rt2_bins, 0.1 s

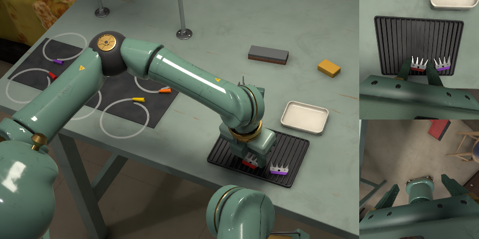R 535 -97 171, 0 0 -100, 0 -100 0, 110. L 669 254 24, 15 12 -98, 63 -77 0, 39. Camera 418 -507 1062, 9 66 -74, 97 -24 -10

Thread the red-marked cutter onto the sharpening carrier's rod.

0 128 128 128 128 128 128 0 129 133 140 127 128 131 179
